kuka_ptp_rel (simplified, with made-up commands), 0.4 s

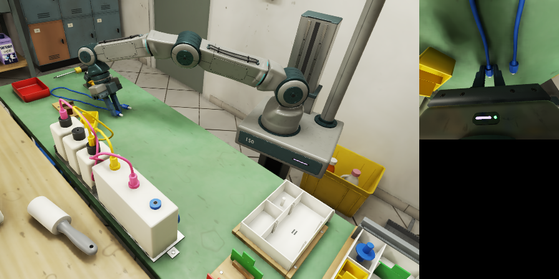R joints 61 70 -12 38 20 95 18, 360 -561 865, 0 40 -92, -100 -2 -1, 17. Torso joints 493. Camera 1013 182 1502, -70 -35 -62, -51 86 9

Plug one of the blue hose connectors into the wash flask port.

PTP_REL {A1 3.68, A2 -1.55, A3 12.00, A4 0.84, A5 -10.36, A6 -0.79, A7 3.72}
GRIP(0.3)
